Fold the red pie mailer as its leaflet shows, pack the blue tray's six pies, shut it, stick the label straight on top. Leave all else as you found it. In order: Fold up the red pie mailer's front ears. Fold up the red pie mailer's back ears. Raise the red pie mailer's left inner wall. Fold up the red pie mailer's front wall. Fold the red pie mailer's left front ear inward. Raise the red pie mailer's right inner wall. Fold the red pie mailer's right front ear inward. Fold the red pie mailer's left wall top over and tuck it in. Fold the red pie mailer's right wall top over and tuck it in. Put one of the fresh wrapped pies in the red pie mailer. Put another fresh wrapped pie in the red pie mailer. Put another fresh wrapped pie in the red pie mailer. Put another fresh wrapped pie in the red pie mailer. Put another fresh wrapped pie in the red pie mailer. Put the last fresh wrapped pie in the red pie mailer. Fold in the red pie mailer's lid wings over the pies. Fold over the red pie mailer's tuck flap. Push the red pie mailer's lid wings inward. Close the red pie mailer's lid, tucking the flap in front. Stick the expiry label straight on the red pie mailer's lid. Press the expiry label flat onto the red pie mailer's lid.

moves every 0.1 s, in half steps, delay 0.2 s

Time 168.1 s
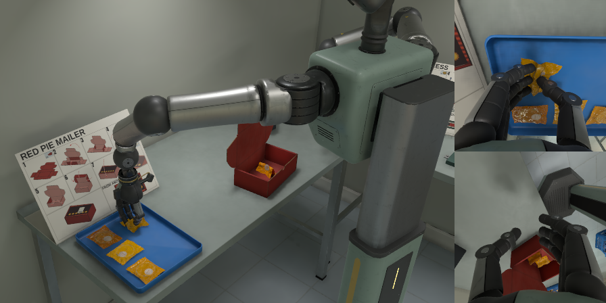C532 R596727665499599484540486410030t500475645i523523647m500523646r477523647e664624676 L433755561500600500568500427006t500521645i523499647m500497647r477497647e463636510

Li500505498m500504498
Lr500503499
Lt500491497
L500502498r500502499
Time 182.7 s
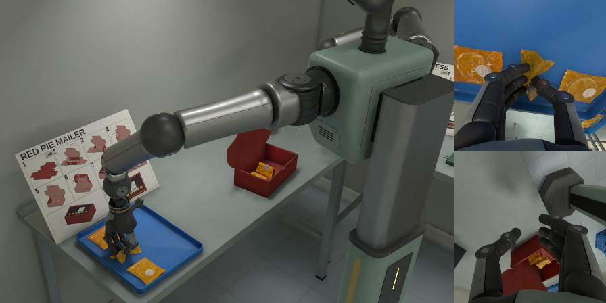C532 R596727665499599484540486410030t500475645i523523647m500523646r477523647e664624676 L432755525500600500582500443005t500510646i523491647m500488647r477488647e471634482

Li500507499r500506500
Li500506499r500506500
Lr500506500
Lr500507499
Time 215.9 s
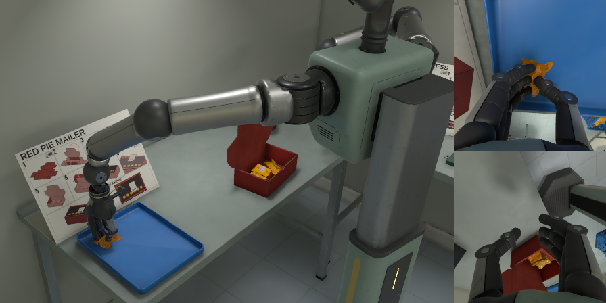C532 R596727665499599484540486410030t500475645i523523647m500523646r477523647e664623676 L415755540500600500576500435002t500515646i523499647m500495647r477499647e464636505

hold
hold
hold
L500486498
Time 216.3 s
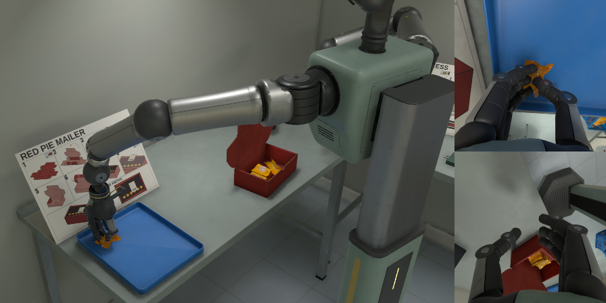C532 R596727665499599484540486410030t500475645i523523647m500523646r477523647e664623676 L415755540500600500576500435001t500513645i523502646m500494647r477501646e464637505

L500472496e503496486
L502448496
L514430499500502502500
L547428515498510504500
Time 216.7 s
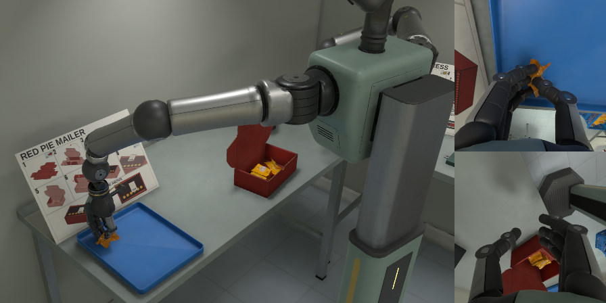C532 R596727665499599484540486410030t500475645i523523647m500523646r477523647e664623676 L415753540500600500576500435001t500513645i523502645m500494647r477502646e464636503

L585440527494516506500
L606458538496522508500
L614476543496524506500
L614484547496524504500
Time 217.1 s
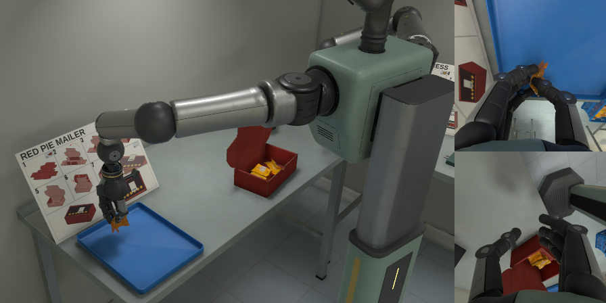C532 R596727665499599484540486410030t500475645i523523647m500523646r477523647e664623676 L427738544496600498570501428001t500512644i523504645m500493648r477503645e467631492

L613486551498526502500
L615488551498526500500e488494527
L615488549498526498500e483492545
L615486549498526500500e481492555
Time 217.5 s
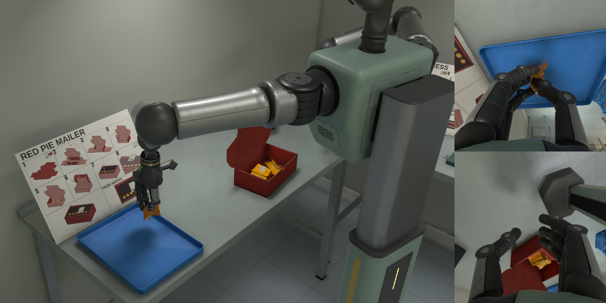C532 R596727665499599484540486410030t500475645i523523647m500523646r477523647e664623676 L451735554492600497555502416001t500511644i523504645m500493648r477504645e468631490

L614486547498526500500e478490569
L614488545498528500500e481490583
L616492545498530500500t500490496e480496599
L615496549496534498500e487500619
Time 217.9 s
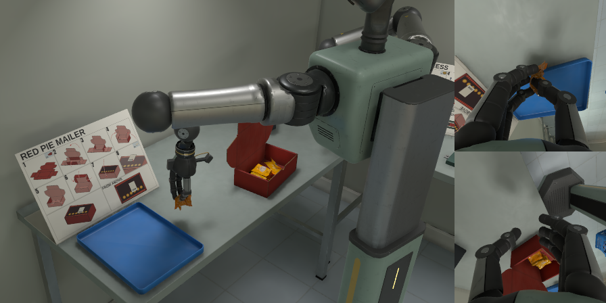C532 R596727665499599484540486410030t500475645i523523647m500523646r477523647e664623676 L473732563491600497539501408001t500511644i523504644m500493648r477504645e464629501

L611500550494536496500e496500634
L611500556494536496500e508504645
L605498560498534498500m500510496e522498645
L602492568504532498500e534492640
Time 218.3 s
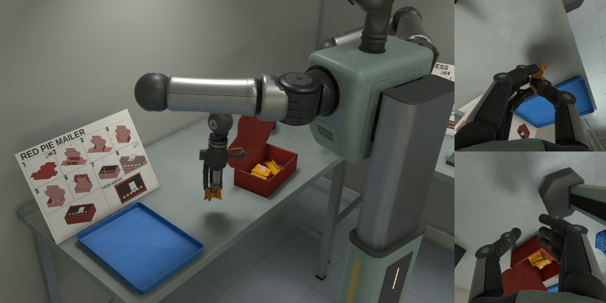C532 R596727665499599484540486410030t500475645i523523647m500523646r477523647e664623676 L500732575491600496512497401001t500511644i523504644m500492648r477504645e462628526

L596486574508530498500e545474629
L590482579510528499500e553468617
L581480583512524499500e555480597
L579482589512526499500e557492587
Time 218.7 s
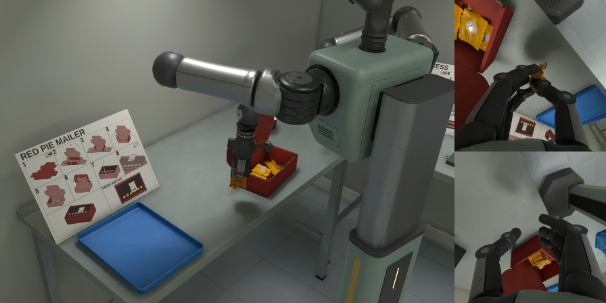C532 R596727665499599484540486410030t500475645i523523647m500523646r477523647e664623676 L522730591491600501488500401001t500510644i523504644m500492648r477504645e469626556

L569484594512526501500e558494577
L564494600508528500500e558498571
L560500604504528500500
L556504605504530500500
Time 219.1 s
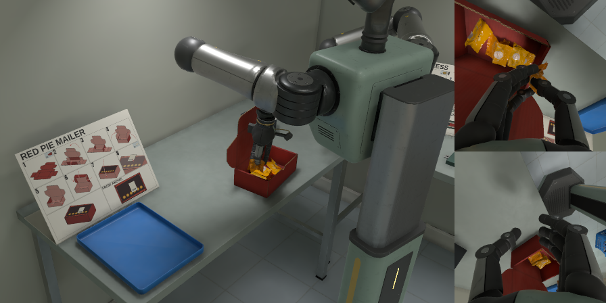C532 R597727665499599484540486410030t500475645i523523647m500523646r477523647e664623676 L538727611492599511469508405001t500510644i523504644m500492648r477504645e481622577

L550512599502530502500
L539516580502524502500
L527520556502518500500
L512514527e519506513
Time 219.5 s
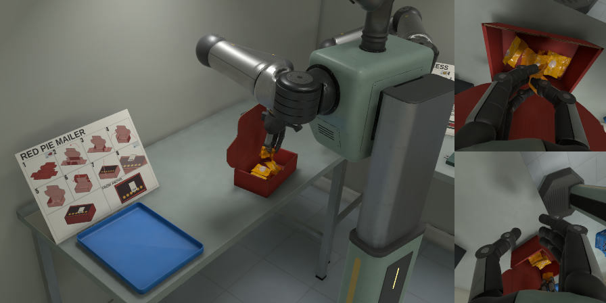C532 R597727665499599484540486410030t500475645i523523647m500523646r477523647e664623676 L550729634494599513449508414001t500510644i523504644m500492648r477504645e495624591

hold
L498498498502500500500
hold
hold
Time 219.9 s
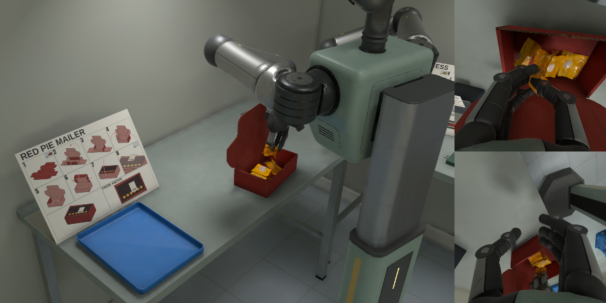C532 R597727665499599484540486410030t500475645i523523647m500523646r477523647e664624676 L553731639495599514444509417001t500510644i523504644m500492648r477504645e501626595

L500498496
hold
hold
L496534500
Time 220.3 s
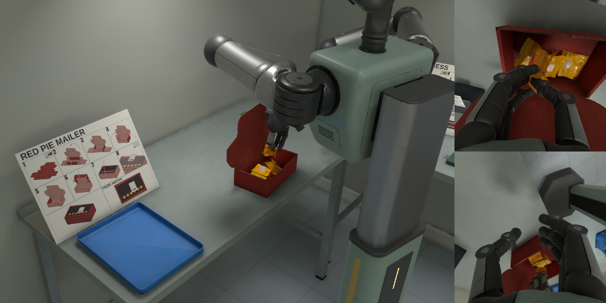C532 R597727665499599484540486410030t500475645i523523647m500523646r477523647e664623676 L553731639495599514444509417001t500510644i523504644m500491648r477504645e501626595

L492568502
L492572500
L494554500
L496538500
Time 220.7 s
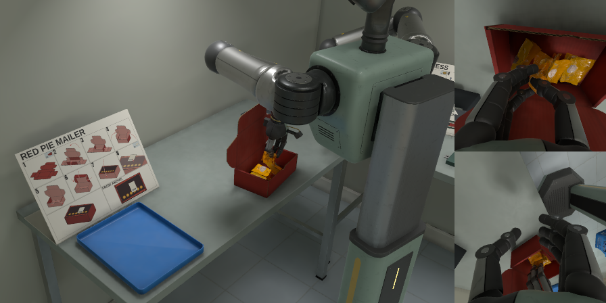C532 R597727665499599484540486410030t500475645i523523647m500523646r477523647e664624676 L552741640495599514445508417001t500510644i523504644m500491648r477504645e502631595

L496526498e506512502
L498512498
hold
hold
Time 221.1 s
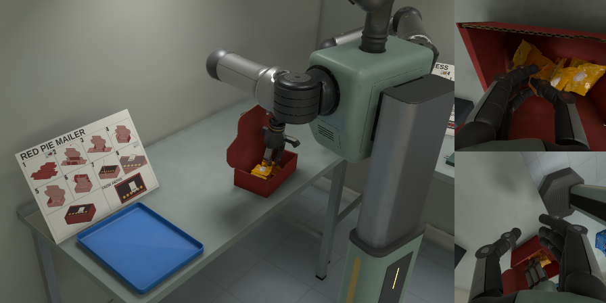C532 R597727665499599484540486410030t500475645i523523647m500523646r477523647e664623676 L551748640495599514445509417001t500510644i523504644m500491649r477504645e503637595

hold
hold
hold
L498500496
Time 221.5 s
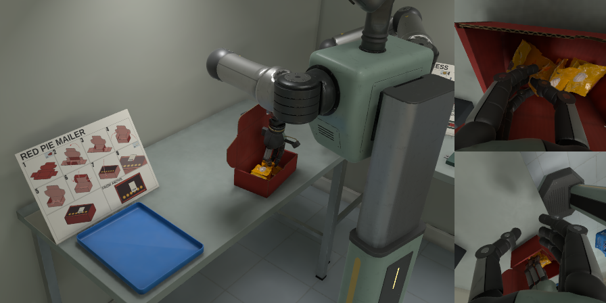C532 R597727665499599484540486410030t500475645i523523647m500523646r477523647e664623676 L551749640495599514445509417001t500509644i523504644m500491649r477504645e503637595

L496500494
hold
hold
L500498498
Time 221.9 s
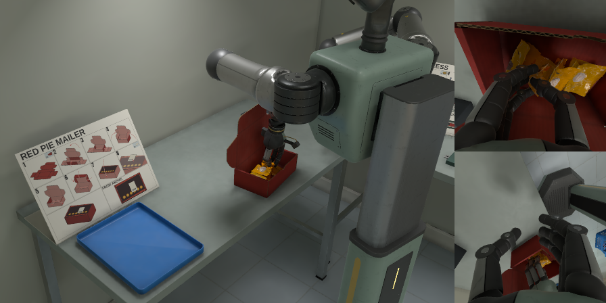C532 R597727665499599484540486410030t500475645i523523647m500523646r477523647e664623676 L551749640495599514445509417000t500509644i523504644m500491649r477504645e503637595

hold
hold
Lt500498498i500494501m500505497r500494501
Lt500510501i500485502m500491499r500485502
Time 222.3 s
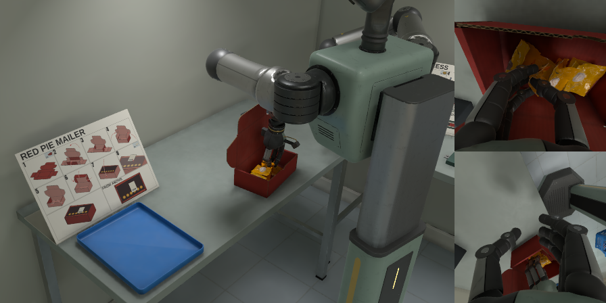C532 R597727665499599484540486410030t500475645i523523647m500523646r477523647e664623676 L551749640495599514445509417000t500509644i523504644m500491649r477504645e503637595

Lt500520501i500474502m500484498r500474502
Lt500521501i500472501r500472501
Lm500485499
Lt500508500i500488500r500488500
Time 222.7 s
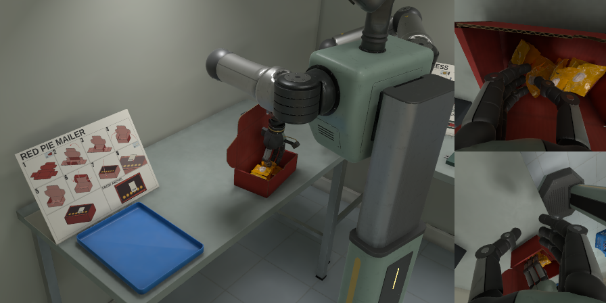C532 R597727665499599484540486410030t500475645i523523647m500523646r477523647e664623676 L551749640495599514445509417019t500519645i523488646m500482647r477487646e503637595

hold
Lm500498500
hold
hold
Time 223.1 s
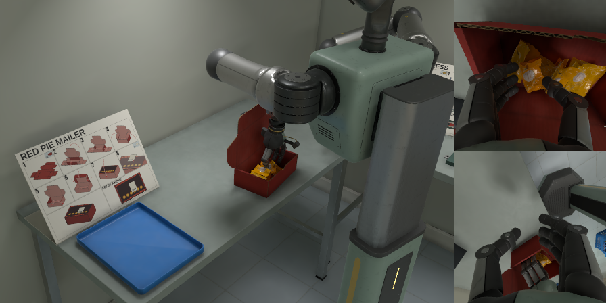C532 R597727665499599484540486410030t500475645i523523647m500523646r477523647e664623676 L551749640495599514445509417041t500530645i523472646m500471646r477472647e503637595

L500490498
L500482496
L502470496
L502458494
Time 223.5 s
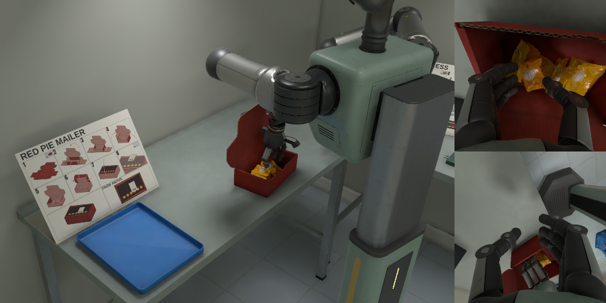C532 R597727665499599484540486410030t500475645i523523647m500523646r477523647e664623676 L551748640495599514444509417042t500530645i523471646m500471646r477471647e502636595

L504450494
L504448494
L504464496
hold
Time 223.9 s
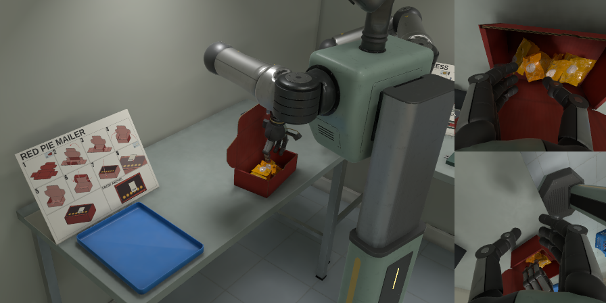C532 R597727665499599484540486410030t500475645i523523647m500523646r477523647e664623676 L552740639495599514444509417042t500530645i523471646m500471646r477471647e501631595

hold
hold
hold
hold
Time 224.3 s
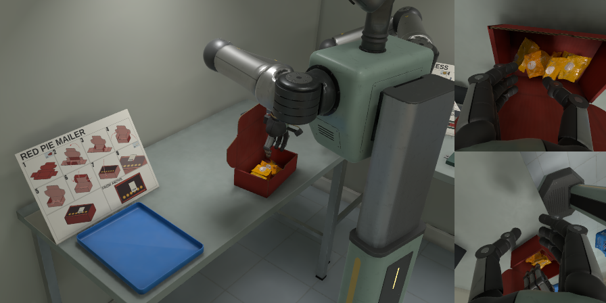C532 R597727665499599484540486410030t500475645i523523647m500523646r477523647e664623676 L552736639494599514444509417042t500530645i523471646m500471646r477471647e501629594

hold
hold
hold
hold
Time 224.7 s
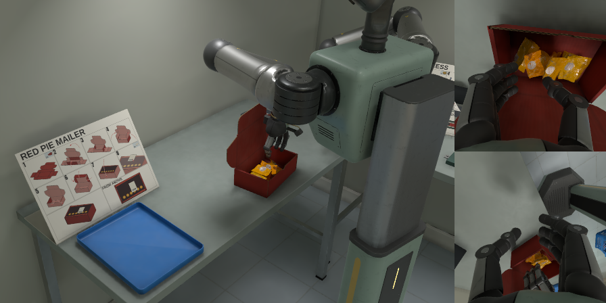C532 R597727665499599484540486410030t500475645i523523647m500523646r477523647e664623676 L552736639495599514445509417042t500531645i523471646m500471646r477471647e501629594

hold
hold
hold
hold
hold
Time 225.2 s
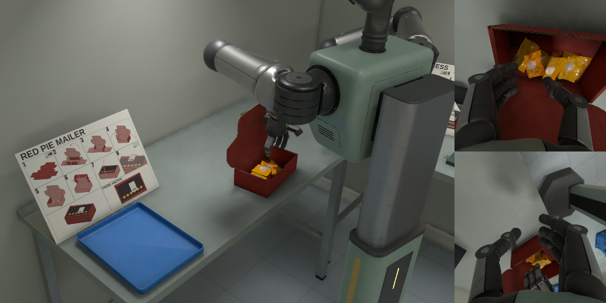C532 R597727665499599484540486410030t500475645i523523647m500523646r477523647e664623676 L552736639495599514445509417042t500530645i523471646m500471646r477471647e501629594

hold
hold
hold
hold
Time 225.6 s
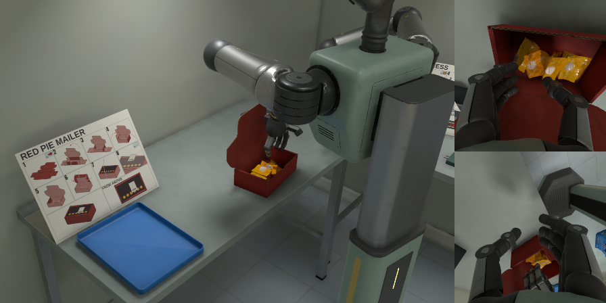C532 R597727665499599484540486410030t500475645i523523647m500523646r477523647e664623676 L552736639495599514445509417042t500530645i523471646m500471646r477471647e501629594

hold
hold
hold
hold
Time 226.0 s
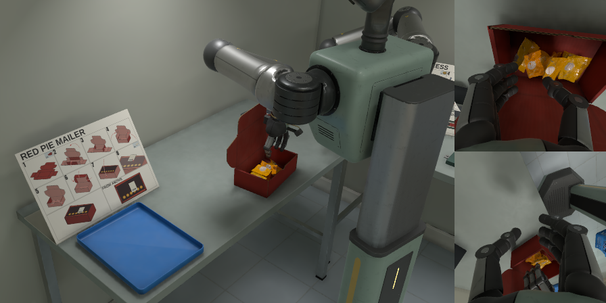C532 R597727665499599484540486410030t500475645i523523647m500523646r477523647e664623676 L552736639495599514445509417042t500531645i523471646m500471646r477471647e501629594

hold
hold
hold
hold
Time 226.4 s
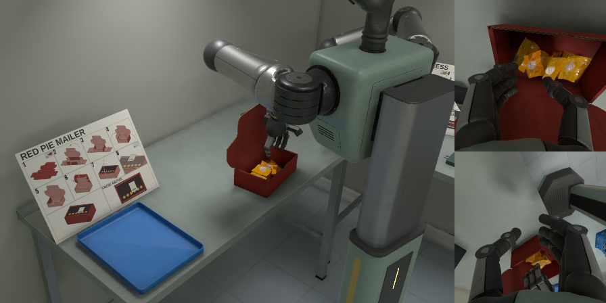C532 R597727665499599484540486410030t500475645i523523647m500523646r477523647e664623676 L552736639495599514445509417042t500530645i523471646m500471646r477471647e501629594

hold
hold
hold
hold
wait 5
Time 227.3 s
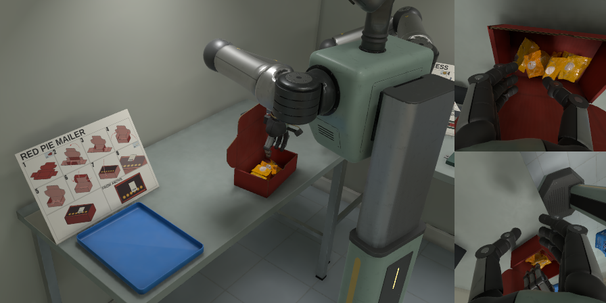C532 R597727665499599484540486410030t500475645i523523647m500523646r477523647e664623676 L552736639495599514445509417042t500530645i523471646m500471646r477471647e501629594

hold
hold
hold
hold
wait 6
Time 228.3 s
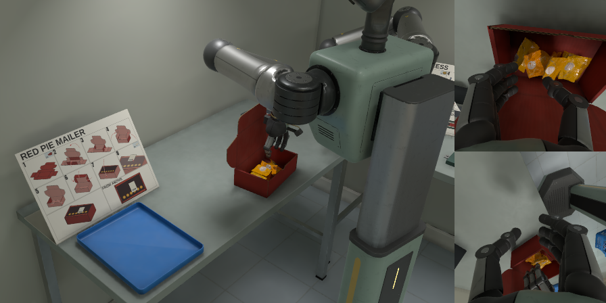C532 R597727665499599484540486410030t500475645i523523647m500523646r477523647e664623676 L552736639495599514445509417042t500530645i523471646m500471646r477471647e501629594

hold
hold
hold
R488488505500498500500 L495482488500504502500t500499500r500501500
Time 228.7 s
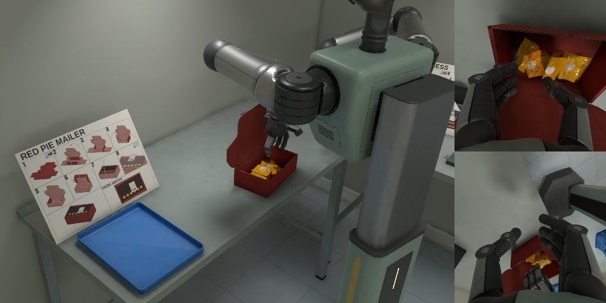C532 R597727665499599484540486410030t500475645i523523647m500523646r477523647e664623676 L552736639495599514445509417042t500530645i523471646m500471646r477471647e501629594

R473476518500496502500 L489462475500510502500t500496500i500504500m500504500r500504500
R446476537502494504500 L477446453498524504500t500495500r500505500e473450478
R423478554502492506500 L464438430496538508500t500495500i500504500m500505500r500505500
R410470563502490508500 L457438419495550510500t500498500i500501500m500501500r500501500
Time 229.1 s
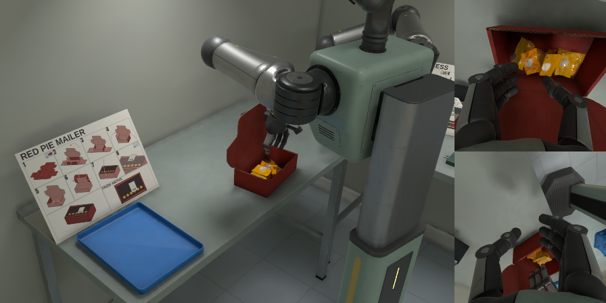C532 R594725667499599484542486410030t500475645i523523647m500523646r477523647e662622676 L551732637494599514442508419041t500530645i523472646m500472646r477472647e499626593

R406460565504492508500 L455440419493558512500t500495499i500502500m500502500r500502500
R406452567505492510500 L450440427491564514500t500499500r500501500
R406450569505492510500e418476495 L448440435489568515500t500496499r500502500e465438444
R402446563505492512500e416474491 L441438443491568514500t500500501r500501500e462438430
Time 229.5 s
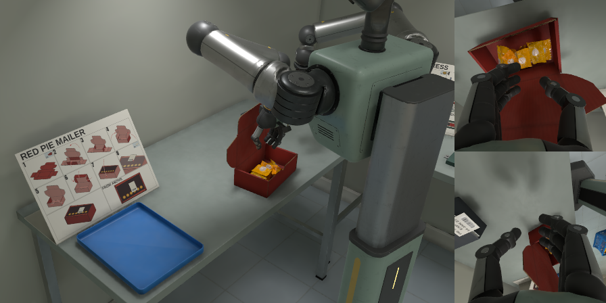C532 R573717682494599485549490413030t500475645i523523647m500523646r477523647e647620677 L541717620491599513414499450032t500525645i523476646m500476646r477476647e489613584

R401442548505492514500 L433438450493566512500e457446415
R398438532503490516500 L424448464493564512500e457460413
R401440520501488516500 L415460477491566514500t500501500
R437464508499492510500 L408476497487568513500
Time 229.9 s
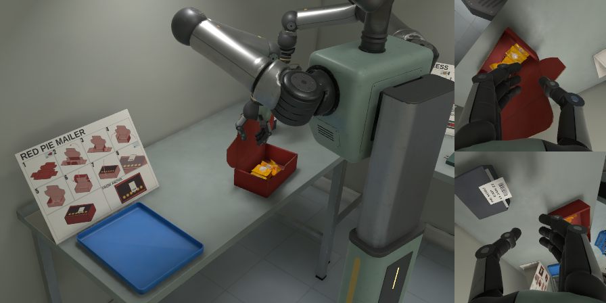C532 R551706695485598487555497416030t500475645i523523647m500523646r477523647e630614676 L527704608488598513401488498030t500524645i523477646m500476646r477477646e481600568

R482488501 L405484521487566511500
L409482545491566512500
R506498500502500500500 L420478564497566514500e497492484
L423476582499562514500e508488506
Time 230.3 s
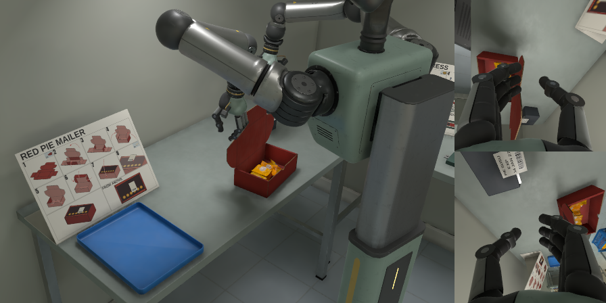C532 R540699696480597485559500419030t500475645i523523647m500523646r477523647e620612673 L506699610486598512413482546031t500525645i523477646m500476646r477477646e474596552

L427476594499554512500e514492527
L430488600497542510500e519502547
L436496597498532508500e525510561
L462500562498518504500
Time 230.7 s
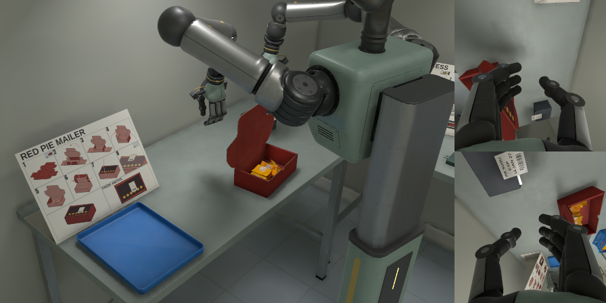C532 R540699696481597486559500419030t500475645i523523647m500523646r477523647e620612673 L489695629483597517442477578031t500525645i523477646m500477646r477477646e474595552

hold
hold
R502496494 L502496494
hold
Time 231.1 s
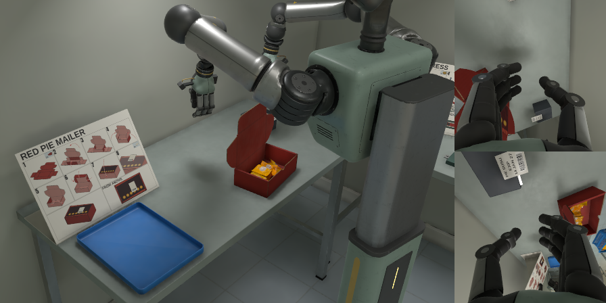C532 R540700697481597486559500419030t500475645i523523647m500523646r477523647e620612673 L482695640483597516452478585031t500525645i523477646m500477646r477478646e478596560

hold
R502502500 L502502502
R502502500 L504502500
L504500498
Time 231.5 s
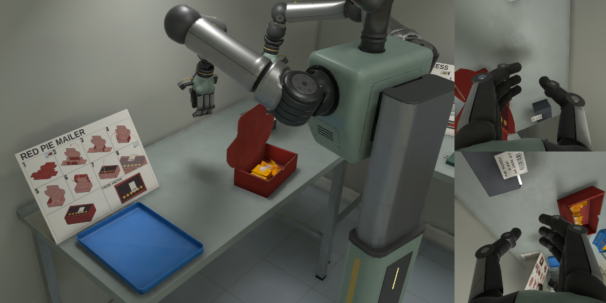C532 R540699696481597486559500419030t500475645i523523647m500523646r477523647e620612673 L482695639483597517452477585031t500525645i523477646m500477646r477478646e478596560

hold
hold
hold
B498498503
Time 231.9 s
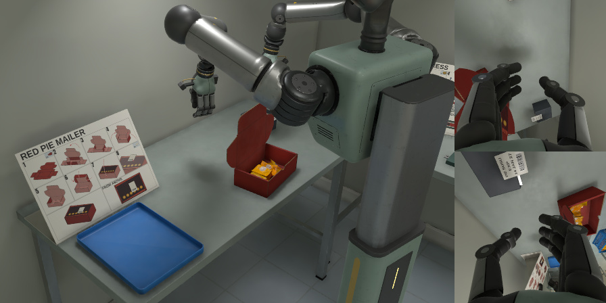C532 R540700697481597486559500419030t500475645i523523647m500523646r477523647e620612673 L482695640483597517452477585031t500525645i523477646m500477646r477478646e478596560

B493491510
B485480520
B477470530
B470461538
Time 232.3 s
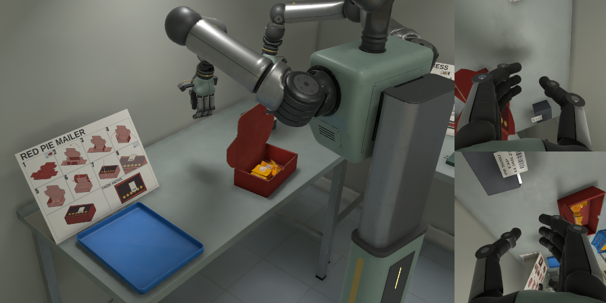C532 R539700696481597486560500420030t500475645i523523647m500523646r477523647e620612673 L482696638483597516451477584031t500525645i523477646m500477646r477478646e479596559

B466454544
B463450550
B463449551
B464450550
